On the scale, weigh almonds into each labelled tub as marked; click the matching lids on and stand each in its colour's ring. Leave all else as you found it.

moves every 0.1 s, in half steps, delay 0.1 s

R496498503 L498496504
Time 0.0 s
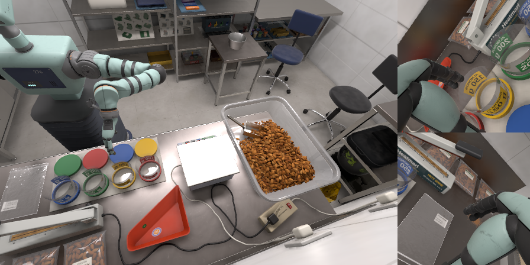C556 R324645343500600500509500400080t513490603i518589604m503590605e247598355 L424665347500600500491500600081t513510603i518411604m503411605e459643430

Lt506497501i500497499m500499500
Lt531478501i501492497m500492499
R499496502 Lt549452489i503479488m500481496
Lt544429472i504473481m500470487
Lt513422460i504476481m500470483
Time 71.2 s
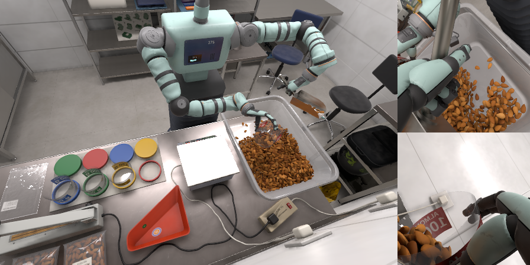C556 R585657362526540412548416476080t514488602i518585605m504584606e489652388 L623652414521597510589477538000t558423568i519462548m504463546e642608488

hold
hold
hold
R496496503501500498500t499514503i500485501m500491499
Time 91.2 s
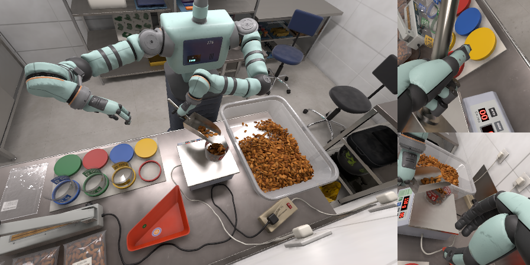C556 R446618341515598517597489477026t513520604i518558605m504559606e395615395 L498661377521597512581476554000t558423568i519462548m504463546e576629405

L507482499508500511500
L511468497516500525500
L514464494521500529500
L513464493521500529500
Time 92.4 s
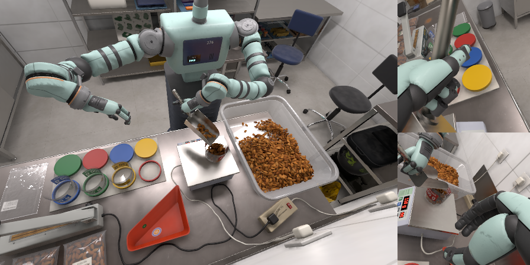C556 R445618341515598517597489477026t513520604i518558605m504559606e395615395 L497650378490593535586491551000t558423568i519462548m504463546e581634407

L514498496
L469498529
L491496509
L532494478
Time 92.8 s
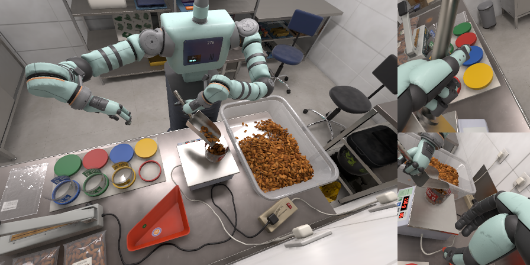C556 R446618341515598517597489477026t513520604i518558605m504559606e395615395 L498650377490593535586491551000t558423568i519462548m504463546e581635407

L510496498
L467498532
L465496531
hold
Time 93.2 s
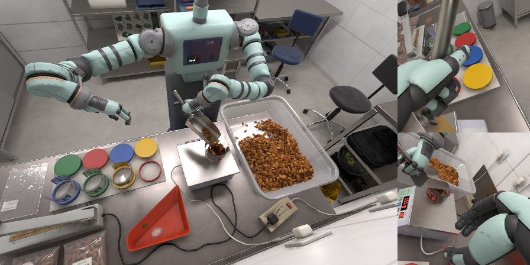C556 R446618341515598517597489477026t513520604i518558605m504559606e395615395 L497650378490593535586491550000t558423568i519462548m504463546e582634407

L497496505
hold
hold
hold
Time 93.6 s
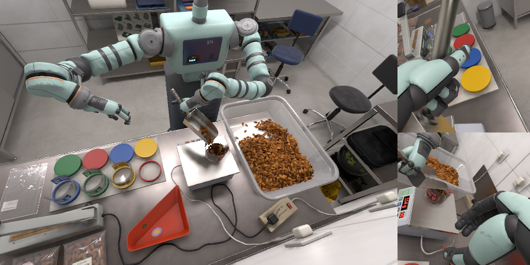C556 R445618341515598516597489477026t513520604i518558605m504559606e395615395 L495650379490593535586491551000t558423568i519462548m504463546e581634407

hold
hold
hold
L532496478
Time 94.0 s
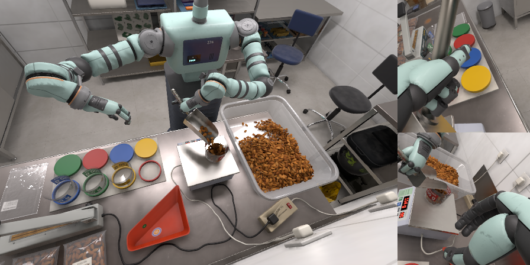C556 R446618341515598517597489477026t513520604i518558605m504559606e395615395 L496650379490593535586491551000t558423568i519462548m504463546e581634407

L554496463
L514496494e501506503
L464498533
L462496534
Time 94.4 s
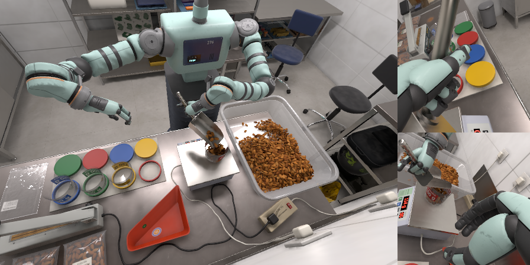C556 R446618341515598517597489477026t513520604i518558605m504559606e395615395 L501650375489593535586491551000t558423568i519462548m504463545e583634408

hold
L499496506
L504498502
hold
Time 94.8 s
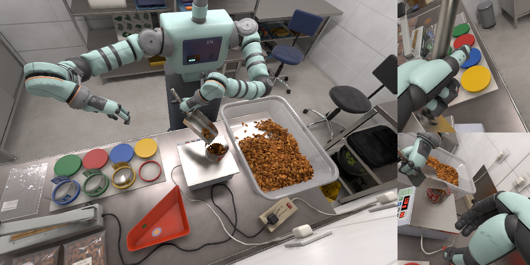C556 R445618341515598516597489477026t513520604i518558605m504559606e395615395 L495650379490593535586490551000t558423568i519462548m504463545e580634407

hold
hold
hold
L530498482498500499500
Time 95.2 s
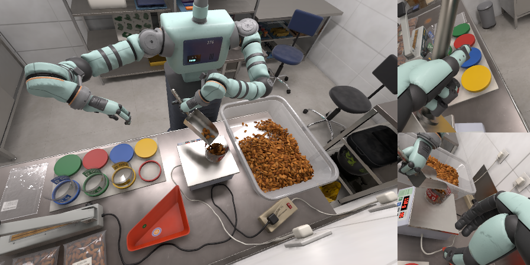C556 R446618341515598517597489477026t513520604i518558605m504559606e395615395 L496650379490593535586491551000t558423568i519462548m504463545e580635407

L550500466496500498500
L514500494
L465498531
L462496532
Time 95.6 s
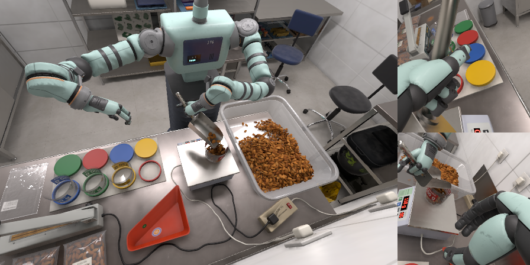C556 R446618341515598517597489477026t513520604i518558605m504559606e395615395 L499651376490594534586491551000t558423568i519462548m504463545e583634408

hold
L499496506
hold
hold
